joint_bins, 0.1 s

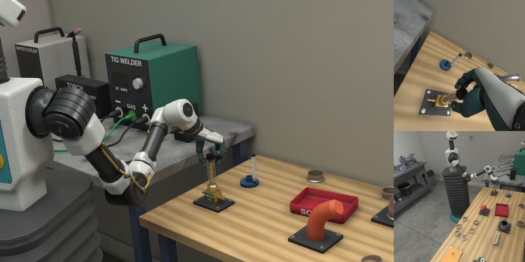R joints 28 4 90 -19 -88 37, 550 -321 153, 0 1 -100, 75 -67 -1, 29, tips 15 24 124, 23 69 126, 6 69 126, -10 40 66, -21 39 60. Torso joints 453. Base. Camera -1140 -977 916, 87 36 -34, 35 -93 -8

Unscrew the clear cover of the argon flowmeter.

138 124 108 111 115 166 78 128 128 128 128 128 128 128 128 128 128 128 128 128 128 128 128 128 128 128
